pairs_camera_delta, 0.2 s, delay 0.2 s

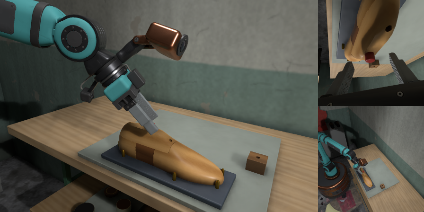R -16 33 491, 61 75 26, -1 -32 95, 68. Base. Camera 1156, 3 -94 -33

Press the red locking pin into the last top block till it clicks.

position x=-27 y=-64 z=-22 rotation rx=+0.0 ry=+0.0 rz=+0.1 grip=+9 | base forward=+0 left=+0 turn_left=+0.0
